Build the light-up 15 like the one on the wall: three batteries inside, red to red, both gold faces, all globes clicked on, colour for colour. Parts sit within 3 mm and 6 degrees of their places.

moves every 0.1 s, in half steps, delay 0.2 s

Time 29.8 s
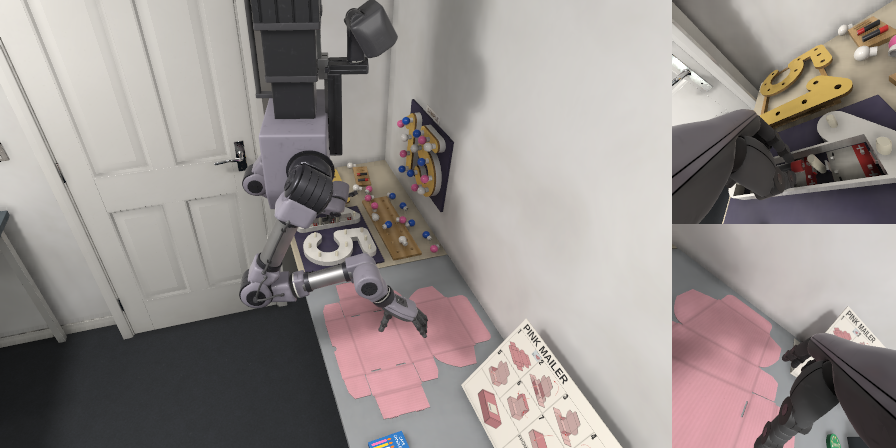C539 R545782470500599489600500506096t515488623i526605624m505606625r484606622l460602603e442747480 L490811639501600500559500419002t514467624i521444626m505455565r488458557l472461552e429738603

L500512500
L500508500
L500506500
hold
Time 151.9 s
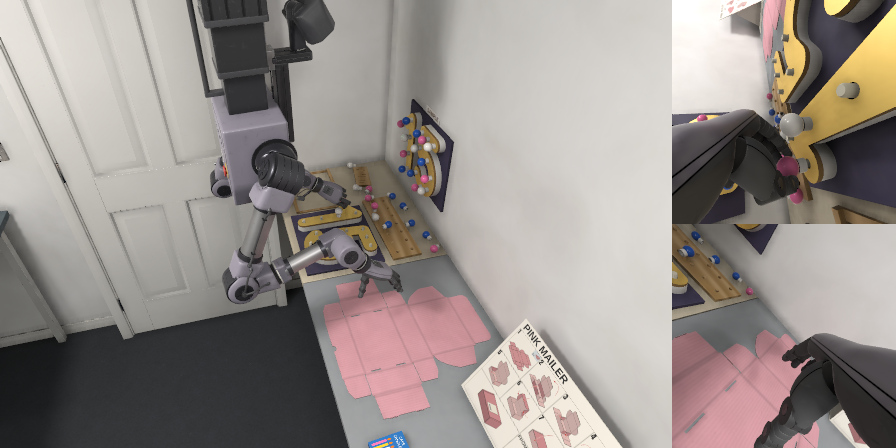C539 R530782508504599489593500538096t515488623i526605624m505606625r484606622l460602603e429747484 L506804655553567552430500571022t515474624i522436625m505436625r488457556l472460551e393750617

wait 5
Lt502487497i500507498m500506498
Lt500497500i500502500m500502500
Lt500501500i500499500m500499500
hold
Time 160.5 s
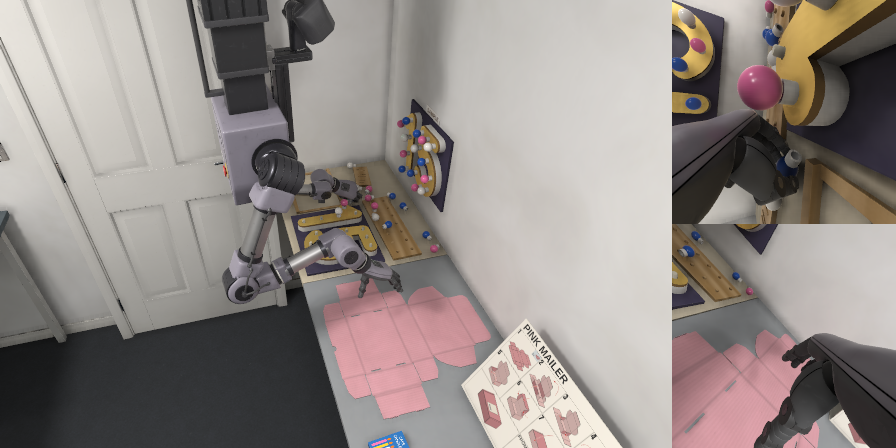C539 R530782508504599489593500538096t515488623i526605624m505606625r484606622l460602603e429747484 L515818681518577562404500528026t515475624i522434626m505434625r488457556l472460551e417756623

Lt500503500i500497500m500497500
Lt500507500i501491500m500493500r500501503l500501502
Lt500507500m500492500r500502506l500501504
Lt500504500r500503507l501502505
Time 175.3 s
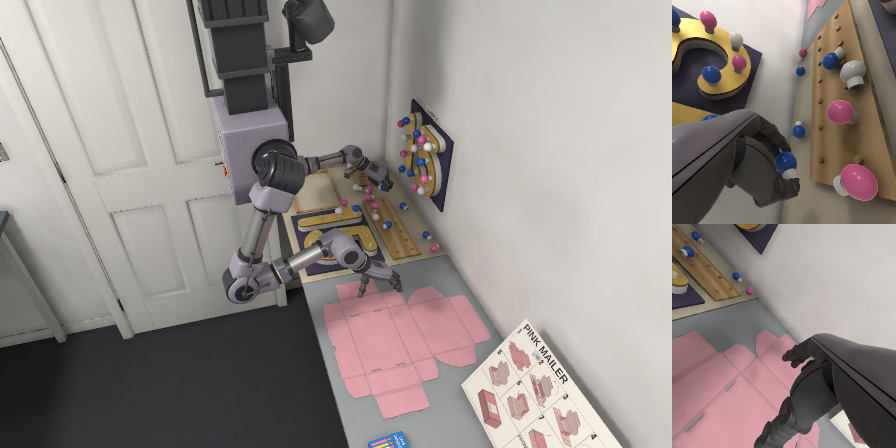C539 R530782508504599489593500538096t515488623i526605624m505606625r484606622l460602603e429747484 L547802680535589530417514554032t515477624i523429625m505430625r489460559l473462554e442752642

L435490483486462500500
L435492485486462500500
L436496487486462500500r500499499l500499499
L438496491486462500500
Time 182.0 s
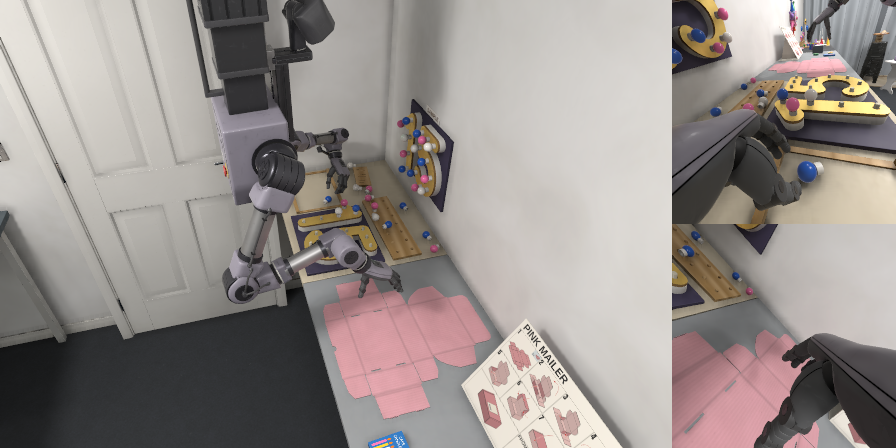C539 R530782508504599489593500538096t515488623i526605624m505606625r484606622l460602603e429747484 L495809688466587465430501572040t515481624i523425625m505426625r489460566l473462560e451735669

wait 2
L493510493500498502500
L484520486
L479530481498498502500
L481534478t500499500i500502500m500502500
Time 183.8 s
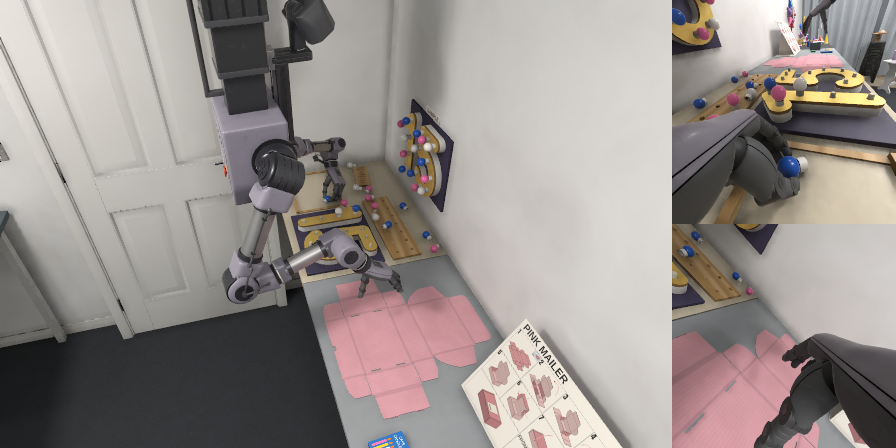C539 R530782508504599489593500538096t515488623i526605624m505606625r484606622l460602603e429747484 L490817683464587465430500571024t515475624i522435625m505436625r489460565l473462559e448738666

L501460496505502495500t501487497i499508498m500507497r500500497l500500498
L503438490508506487500t501485496r500500497l500500498
L507426481513508478500t502482495i499509497m500508497r500500497l500500498
L512422468516510471500t502481495i499510497m500509497l500500498
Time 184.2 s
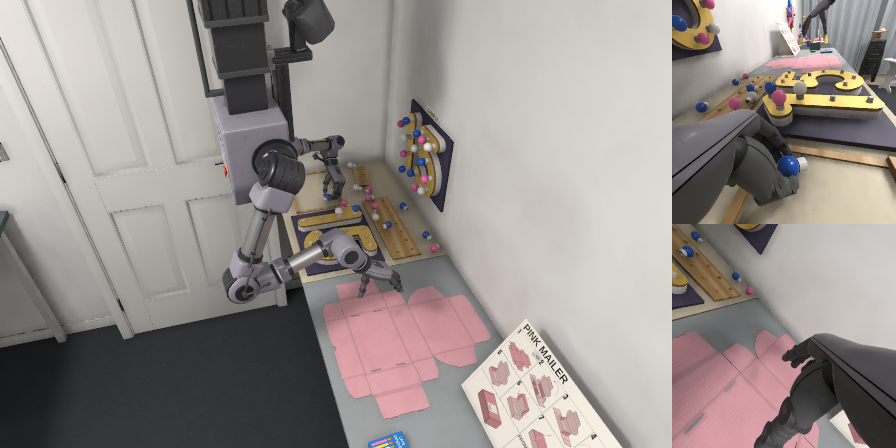C539 R530782508504599489593500538096t515488623i526605624m505606625r484606622l460602603e429747484 L490812683466588468430500572023t515474624i522435625m505436625r489460561l473462556e437739667

L516426455516512467500r500499497l500499498
L524438444516512467500l500499498
L528450438518512467500l500499498
L531464433517512465500r500499499l500499498
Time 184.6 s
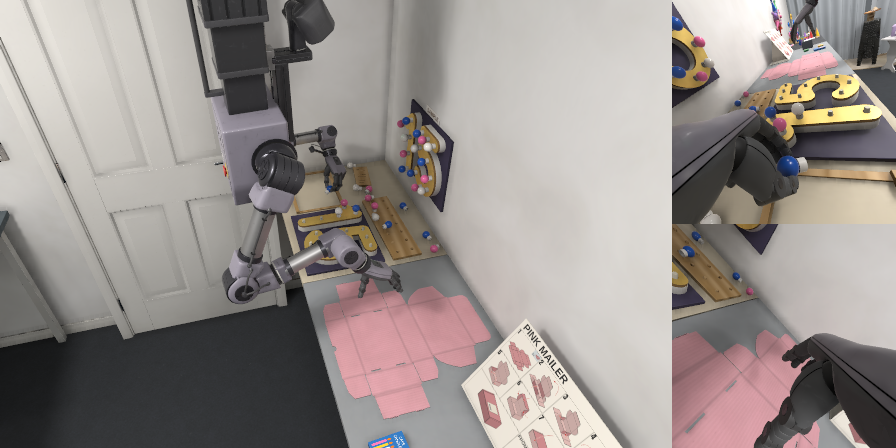C539 R530782508504599489593500538096t515488623i526605624m505606625r484606622l460602603e429747484 L493797676483597480437505577023t515474624i522436625m505436625r488459557l473462554e417736670

L531472433517512465500
L531482433516512467500
L531488433516512467500
L533492431518512467500
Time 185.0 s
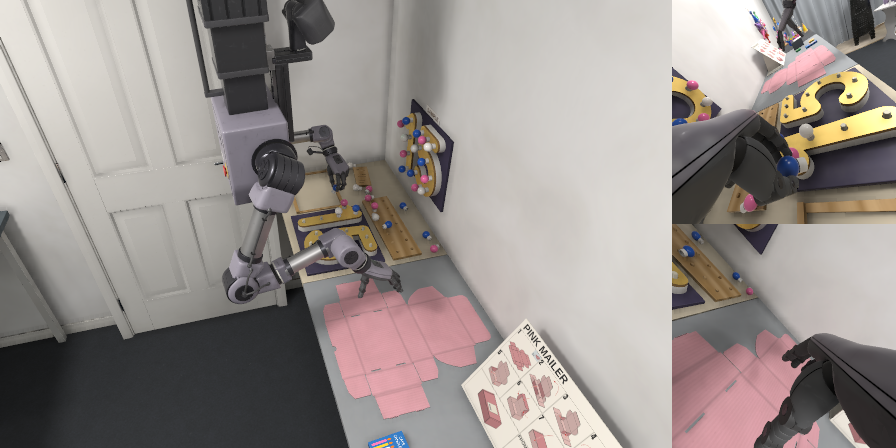C539 R530782508504599489593500538096t515488623i526605624m505606625r484606622l460602603e429747484 L500790663506600494445508583023t515474624i522436625m505436625r488458556l472461551e409738665

L533494431520512467500
L533498433520512467500
L531500433518512467500
L533502431518512467500
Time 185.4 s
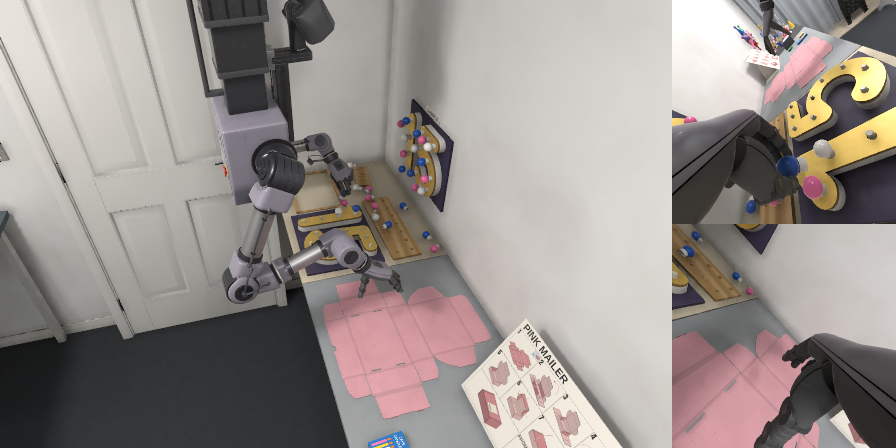C539 R530782508504599489593500538096t515488623i526605624m505606625r484606622l460602603e429747484 L507788651526597503454509588023t515474624i522436625m505436625r488458556l472461551e408745654

L535504430518512467500
L536508428520512467500
L536512426520512467500
L534526427520512469500
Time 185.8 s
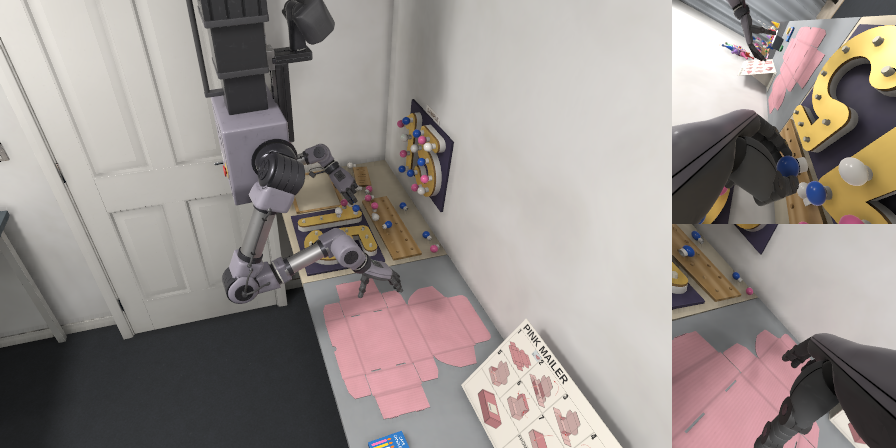C539 R530782508504599489593500538096t515488623i526605624m505606625r484606622l460602603e429747484 L515788636551585513465507593023t515474624i522436625m505436625r488458556l472461551e410755623

L533542431518512469500t503481494r500499500l500499499
L524550452514510474500
L511550476512506482500
L501536494507502491500
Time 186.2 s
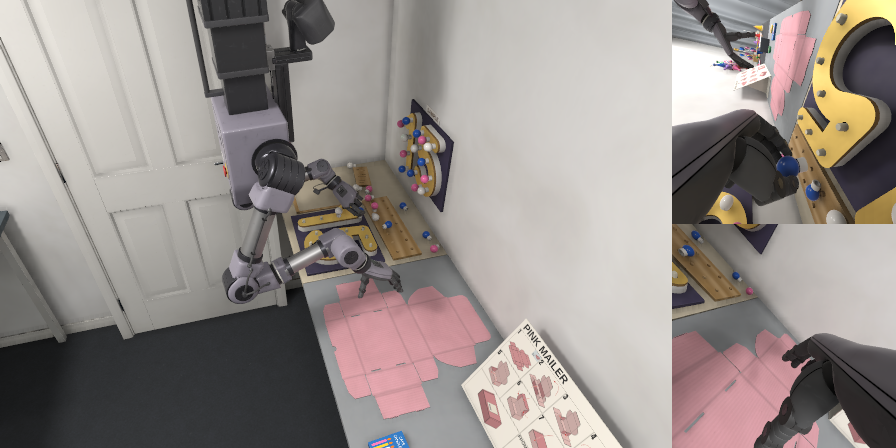C539 R530782508504599489593500538096t515488623i526605624m505606625r484606622l460602603e429747484 L523794621570569518474502596023t515474624i522436625m505436625r488458556l472460551e413755601

L500520500
L500508500
hold
L500500500
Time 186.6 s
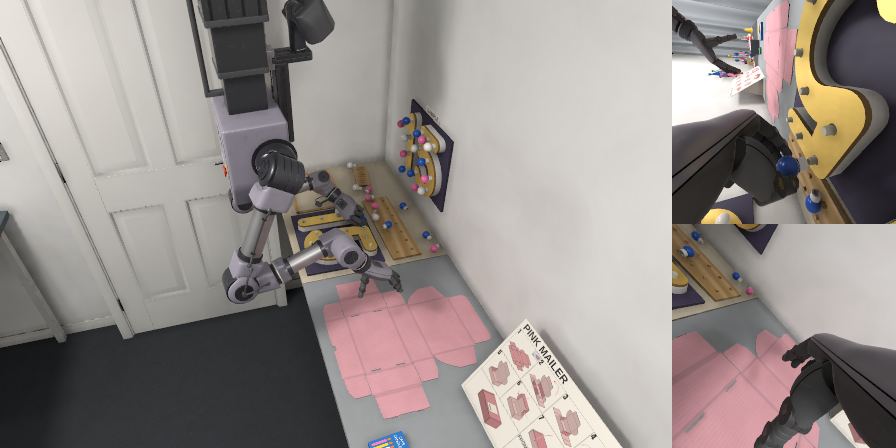C539 R530782508504599489593500538096t515488623i526605624m505606625r484606622l460602603e429747484 L524800620574564519475499597022t515474624i522436625m505436625r488457556l472460550e413755600

hold
hold
L500500500500502502500
L502498498501502506500
L502498498501500508500
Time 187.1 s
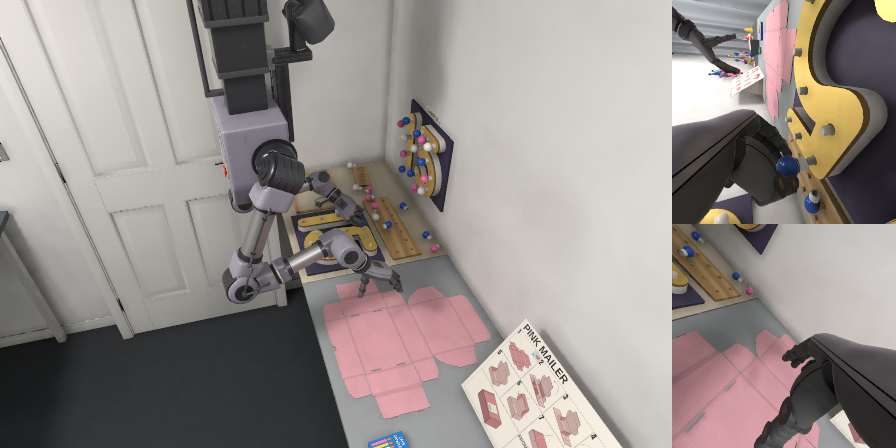C539 R530782508504599489593500538096t515488623i526605624m505606625r484606622l460602603e429747484 L524800620574565519476499597022t515474624i522436625m505436625r488457556l472460550e413755600

L502502498
L500506498
L500508500
L500508500
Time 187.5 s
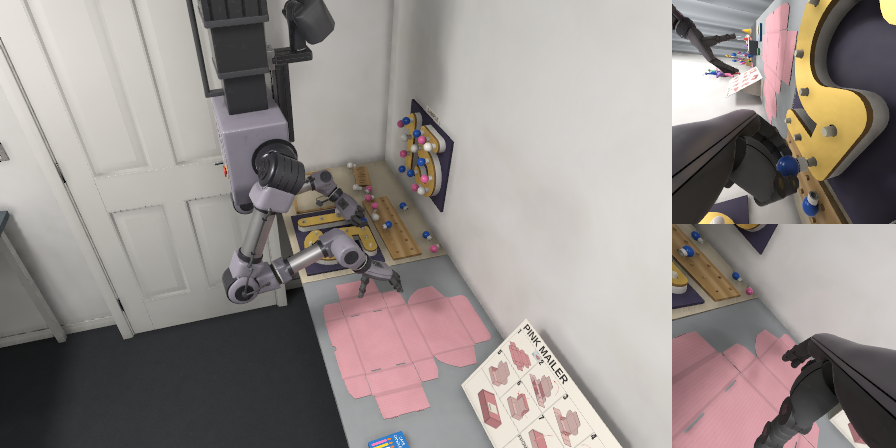C539 R530782508504599489593500538096t515488623i526605624m505606625r484606622l460602603e429747484 L524801619572567519476498597022t515474624i522436625m505436625r488457556l472460550e415755599

L500508500
L500510500
L500510500
L500508500
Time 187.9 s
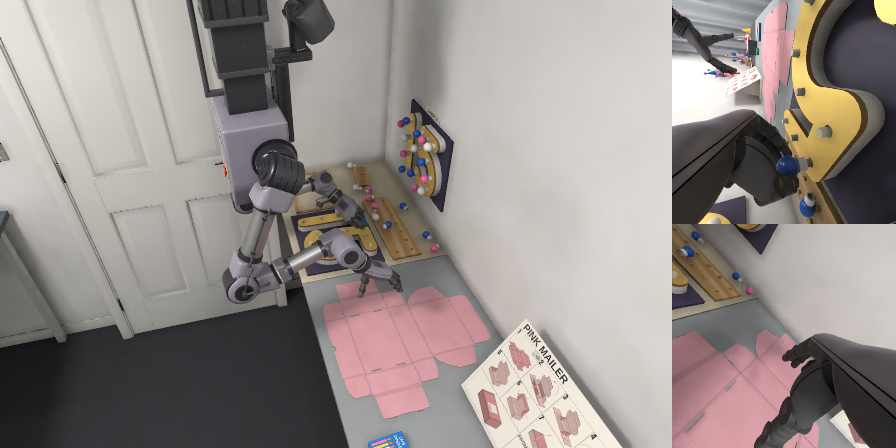C539 R530782508504599489593500538096t515488623i526605624m505606625r484606622l460602603e429747484 L524802619572567519476498597022t515474624i522436625m505436625r488457556l472460550e415755599

hold
L500502500
hold
hold
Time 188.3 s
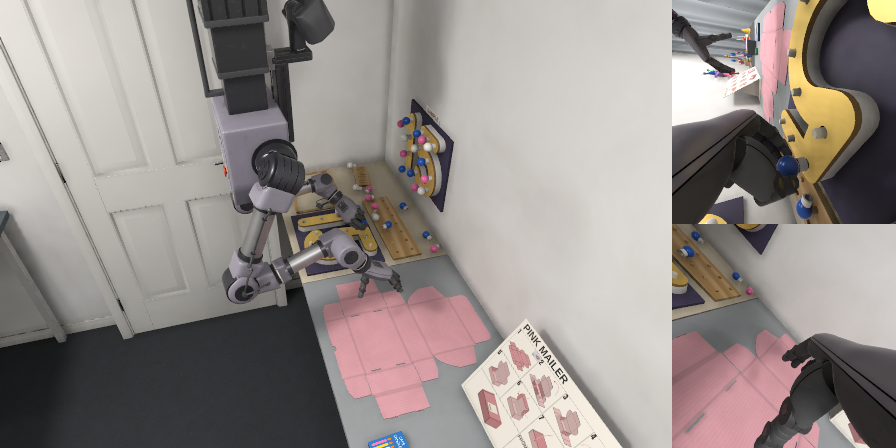C539 R530782508504599489593500538096t515488623i526605624m505606625r484606622l460602603e429747484 L524804619572567519476498597022t515474624i522436625m505436625r488457556l472460550e415755599

Lt501489497i500506498m500505498
Lt500498500i500501500m500501500
Lt500501500i500499500m500499500
hold
Li500499500m500499500
Lt500501500i500499500m500499500
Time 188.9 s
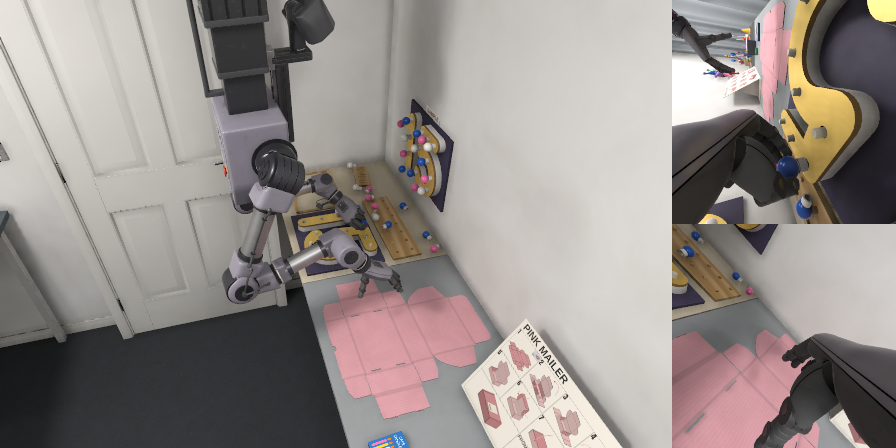C539 R530782508504599489593500538096t515488623i526605624m505606625r484606622l460602603e429747484 L524804619572567519476498597026t515476624i522434625m505435625r488457556l472460550e415755599

Lt500504500i500496500m500496500
Lt500505500i501493500m500493500r500502504l500502504
Lt500503500i500495500r500501505l500501504
Lm500497500r500501505l500501505
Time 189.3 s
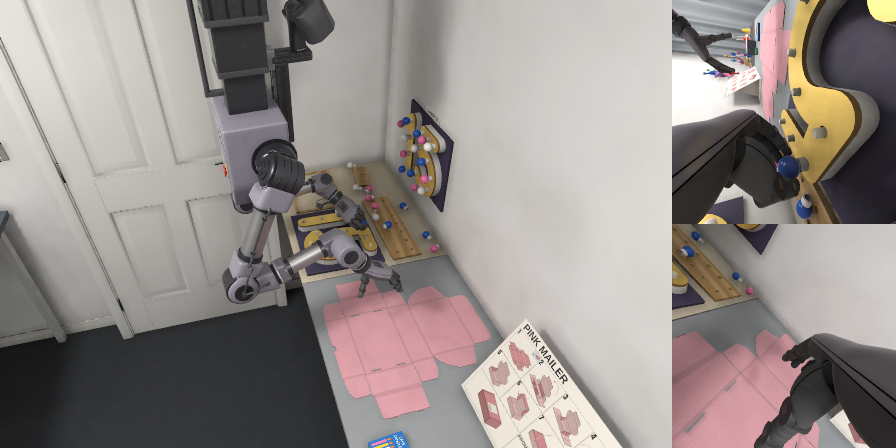C539 R530782508504599489593500538096t515488623i526605624m505606625r484606622l460602603e429747484 L524804619572567519476498597031t515478624i522432625m505432625r488457556l472460550e415755599

L498492500t500501500i500498500m500498500r500501505l500501505
L494470503498500500500m500498500r500501505
L494448515496496503500r500501504l500501503
L504434542497488505500
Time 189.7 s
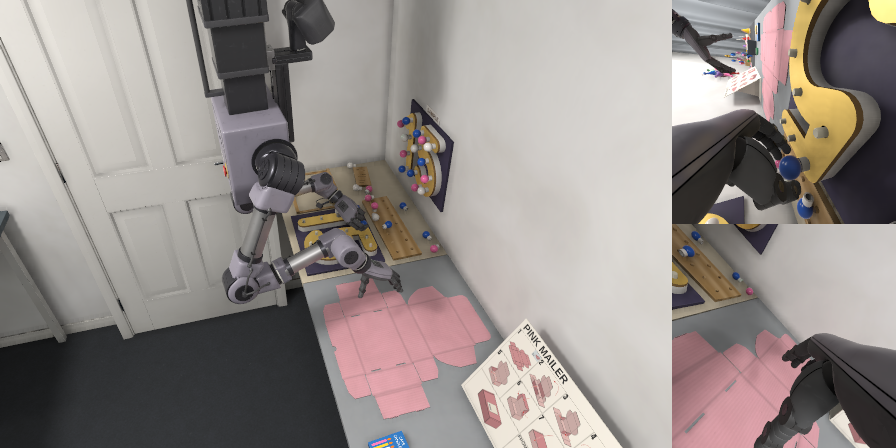C539 R530782508504599489593500538096t515488623i526605624m505606625r484606622l460602603e429747484 L524801619572567519476498597039t515480624i523426625m505427626r489460564l473462558e414755599

L516438570495482507500l500500501
L525464591491476509500
L529488603491474509500
L529502607491472507500
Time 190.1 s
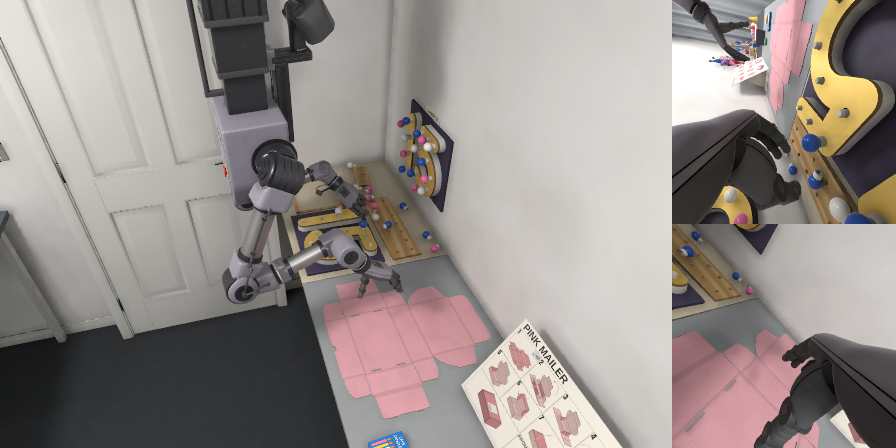C539 R530782508504599489593500538096t515488623i526605624m505606625r484606622l460602603e429747484 L526790632566572524465501594040t515481624i523426625m505426626r489460566l473462559e415757610

L529516603493472505500
L525542589492476503500
L521562566494482503500
L516560540498490500500
